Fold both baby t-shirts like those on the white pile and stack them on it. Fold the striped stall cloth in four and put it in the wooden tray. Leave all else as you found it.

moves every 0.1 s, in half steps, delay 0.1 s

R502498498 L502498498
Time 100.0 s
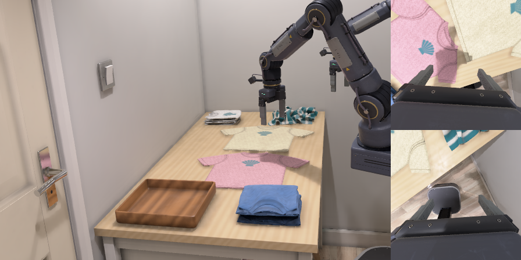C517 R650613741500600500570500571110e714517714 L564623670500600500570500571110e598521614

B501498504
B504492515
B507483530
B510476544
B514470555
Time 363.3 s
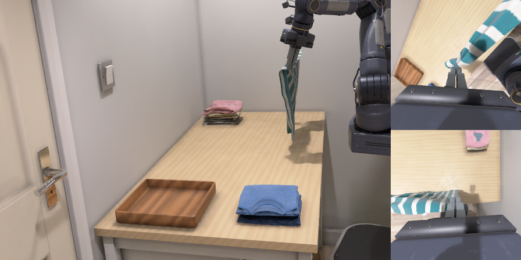C517 R603562739473596508528500596002e694512751 L582572666473596508593524526003e665524698

R520500494500500496500 L520502494500498496500
R510498496
hold
hold
hold
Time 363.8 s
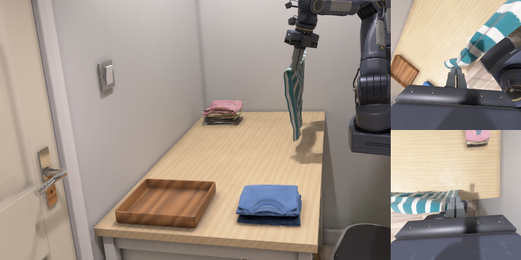C517 R606562738476597508528499596002e696512752 L585572665475597507594522528003e667524699

hold
hold
hold
hold
hold
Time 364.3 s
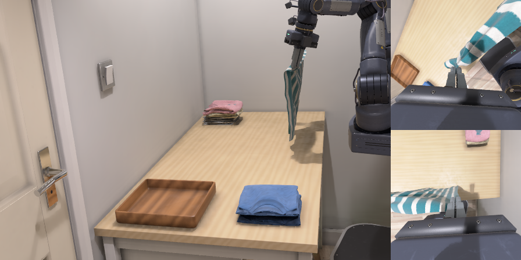C517 R606562738476597508528499596002e696512752 L585572665475597507594522528003e667524699

hold
hold
hold
hold
hold
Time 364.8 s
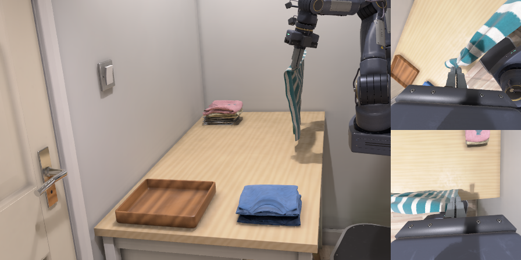C517 R606562738476597508528499596002e696512752 L585572665475597507594522528003e667524699

hold
hold
hold
hold
hold
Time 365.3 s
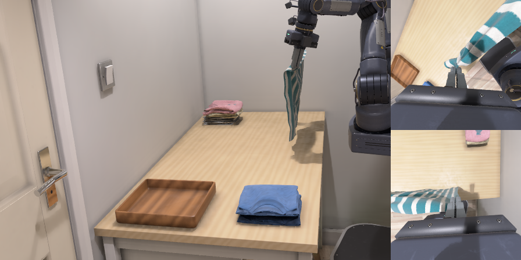C517 R606562738476597508528499596002e696512752 L585572665475597507594522528003e667524699

hold
hold
hold
hold
hold
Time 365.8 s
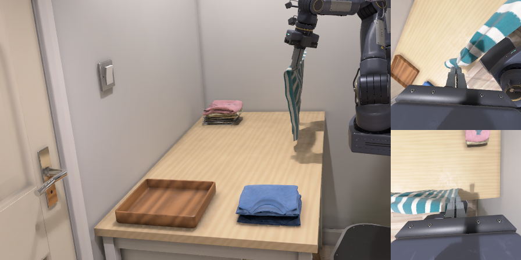C517 R606562738476597508528499596002e696512752 L585572665475597507594522528003e667524699

hold
hold
hold
hold
hold
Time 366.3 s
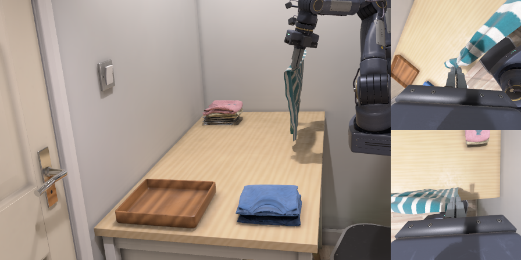C517 R606562738476597508528499596002e696512752 L585572665475597507594522528003e667524699

hold
hold
hold
hold
hold
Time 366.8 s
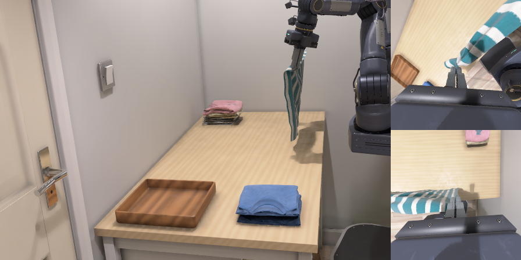C517 R606562738476597508528499596002e696512752 L585572665475597507594522528003e667524699

hold
hold
hold
hold
hold
hold
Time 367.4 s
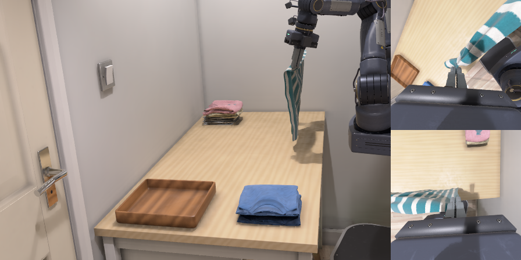C517 R606562738476597508528499596002e696512752 L585572665475597507594522528003e667524699

hold
hold
R502504500 L502506498500498498500
R500512500 L500514500498498496500
R496524502498500498500 L496526500498500494500e490498500
R490536502 L494538500498500494500e484496500
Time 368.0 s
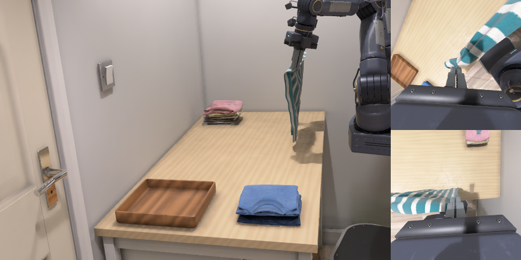C517 R606563738476597508528499596002e696512752 L585574665477597507594520528003e666525700

R486544504498498498500 L488546502498500492500e476498504
R482546504498498498500 L484548504498500492500e470500506
R478548506 L480548504498500494500e468500504
R474544508 L478544506498500496500e468500504
R470540508 L474540508
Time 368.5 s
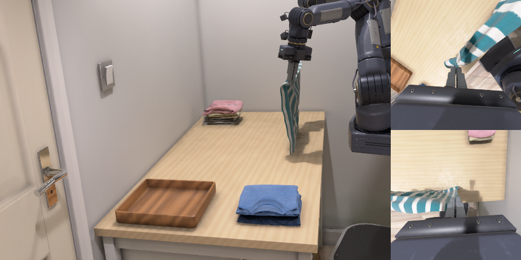C517 R601575740478597506527501596002e690512751 L580586666484599504595514528003e659524701

R466540510 L470538508500500498500
R460540512 L464536510
R458538512 L460534510500500498500
R456536512502500502500 L460532510
R456536512 L460532512
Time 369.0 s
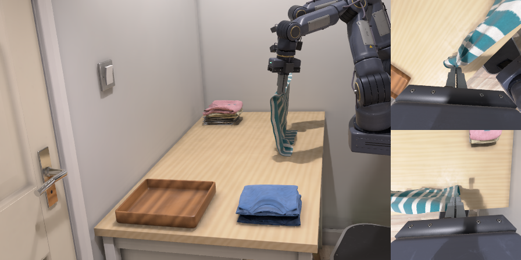C517 R591586743478597506528501596002e680515750 L571597669487599504595512527003e648525702

R456534512500500502500 L460532512
R456532512500500504500 L460530512
R458534512 L462530512
R458534512502500504500 L462532510
R456534512502500506500 L460532512
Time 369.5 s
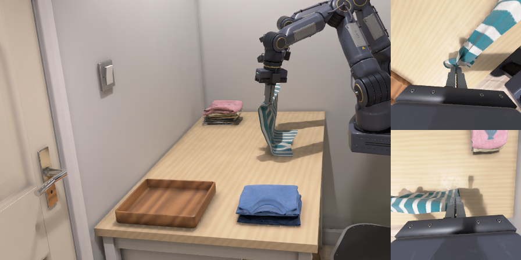C517 R578597746476597507528500596002e667520748 L559606673487599504595512527003e636528703

R454534514502500506500 L458530512
R456532514502500506500 L458528512500498502500
R456530514502500508500 L460528512500498504500
R454530512502500510500 L460528512
R454530514502500510500 L458526512
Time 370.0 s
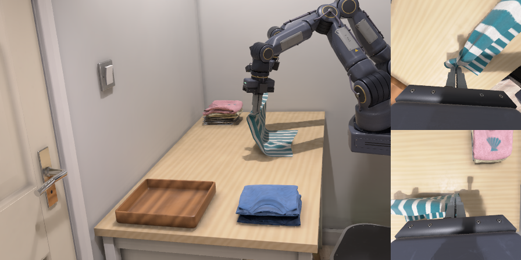C517 R565606750472595508528500596002e657526748 L548615676486599503595513528003e624534705

R452528514502500508500 L456526514502500502500
R452526514502500508500 L454524514502500504500
R450524514502500508500 L454522514502500504500
R452520514502498510500 L456520514502500504500
R450520516502498510500 L452518514502500506500
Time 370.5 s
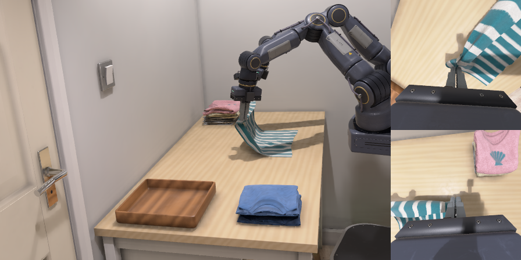C517 R551614754465593510528500596002e647535748 L535623680484599504595514528003e614541705

R450520516502500510500 L452518514
R450520516504500510500 L452516514502500506500
R448518516504500510500 L452516514502500506500
R448516516502500510500 L448514516502500508500
R448516516502500512500 L448514516502500508500
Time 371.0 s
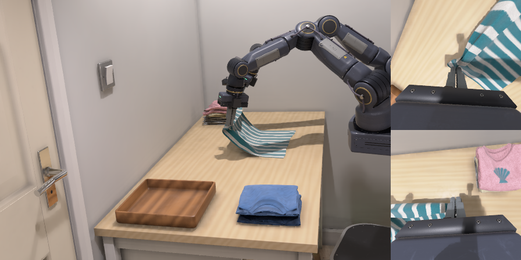C517 R536620758457589512527500596002e638546748 L521628683480598506594518528003e604549704

R452512514504500512500 L454510514502500508500
R460508512504500510500 L462508512502500506500
R472504510 L474504508500500504500
R484502506500500504500 L484500504500500504500
R496500502 L494498502
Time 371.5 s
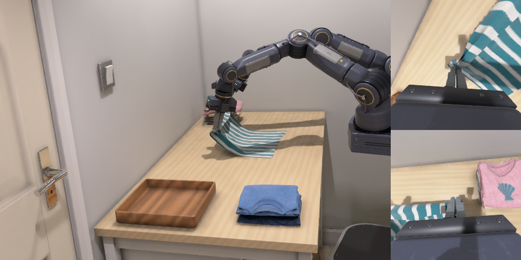C517 R524623762450585514527500596002e631557749 L509632687475597507593522529003e598555703

R502498500
hold
hold
hold
R500492502
R496484502502500502500 L504496502500500498500
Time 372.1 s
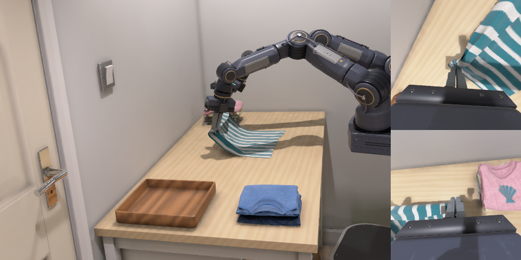C517 R523624762449585514527500596002e630559749 L508632687474596507593523529003e597556703

R494474500 L504494502500502496500
R494468498500500502500 L506492502500502496500
R502476498500500500500 L510494500498500494500
R516492496498500496500 L514496498498500492500
R538502492496500490500 L520498496498500492500
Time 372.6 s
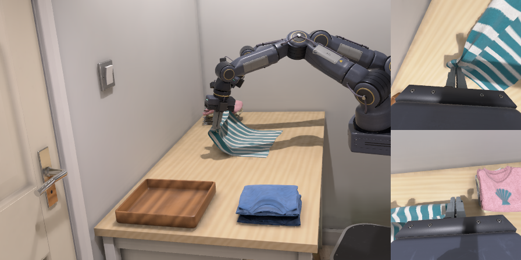C517 R522618762449585515528500596002e630559749 L509631687478597506594519528003e597556702

R554508486496500484500 L526498494498500492500
R562510484494500480500 L530498492496500490500
R564514484494500478500 L532500490496500490500
R560514484494500480500 L534502490498500490500
R556512484494500482500 L538502490498500492500
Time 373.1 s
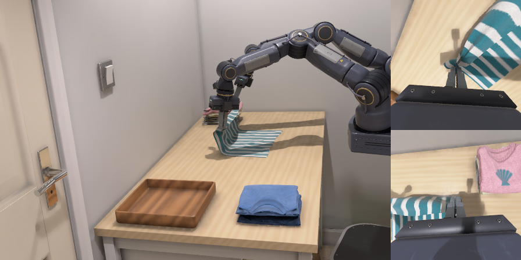C517 R536621758463592511528500596002e634551749 L516631685487599504595512527003e598555703

R554512486496500482500 L540504488498500492500
R552514488496500482500 L542508488498500492500
R552518486494500482500 L544510488498500492500
R550518486494500484500 L542510490496500492500
R548520488496500486500 L540512488496500492500
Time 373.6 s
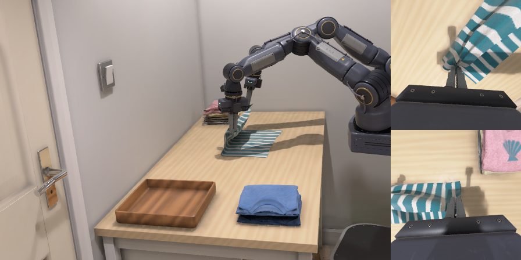C517 R550626754479598506528500596002e638546749 L527634682494600502596505527003e601552705

R544522488496500486500e502496494 L538514488498500492500
R544528488496500486500e500500494 L536516490498500492500
R542530490496500488500 L534518490498500492500
R538532492498500490500 L532522492498500492500
R538534490498500490500 L532524492498500492500
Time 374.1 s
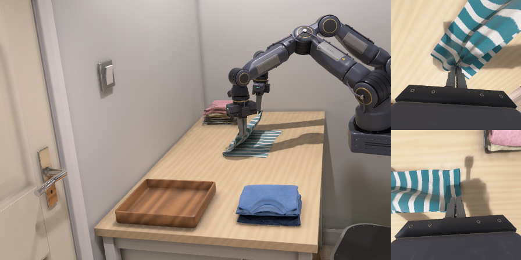C517 R561633751491600502528500596002e639544749 L536639679501600500596499527003e604552707

R536536490498500490500 L528524492498500494500
R532538492496500490500 L526526492498500494500
R530540494496500492500 L526528492
R526540494498500492500 L522528494498500496500
R524538492 L520524494
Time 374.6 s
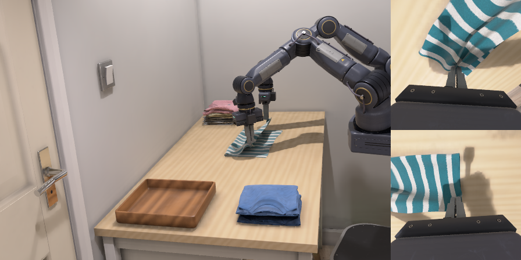C517 R570644748500600500528500596002e638545749 L543646677507600498596494527003e604554708

R518532494498500496500 L514522494500500498500
R512522496498500496500 L512516496
R506512498 L508510498
R504504500
hold
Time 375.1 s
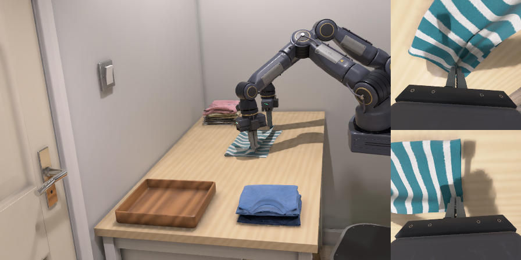C517 R573651747503600499528500596002e636548749 L546651676508600498596493527003e603556709

hold
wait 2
R506500498 L502498500500502500500
R510500498502498502500 L504500498500504502500
R514502496502498504500 L506504494500508504500
R518506492 L506506494502512504500
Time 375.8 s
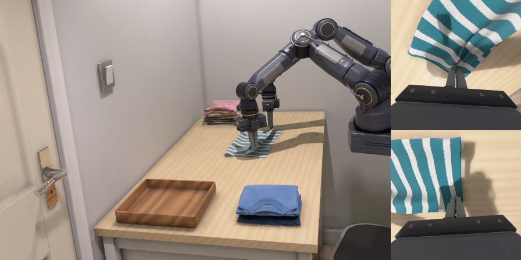C517 R574651747502600500528500596002e637548749 L546652675507600498597493525003e603556709

R520510494502500502500 L506508494502516506500
R516512496 L506510492502518506500
R514514496500500502500 L506512494502518506500
R512516496 L504512494502518506500
R508510498 L502510496502514504500
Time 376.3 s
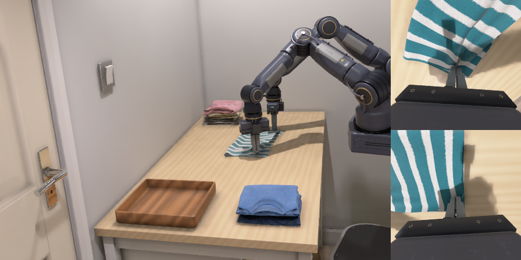C517 R577655745500600500528500596002e638546748 L547655674502600499600498509003e603554708

R506506500 L502506496500508504500
L502502498500504502500
R502502502
hold
hold
